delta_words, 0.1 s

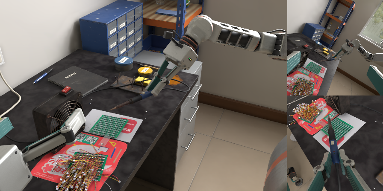R 37 531 874, -61 67 -43, -57 1 82, 19. L -177 322 426, 25 7 97, 93 -28 -22, 144. Camera 629, 0 54 84, 100 -1 0

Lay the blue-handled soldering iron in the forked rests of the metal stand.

R left 3 up 5 away 20 cw 12 tipright 1 close 18 L right 0
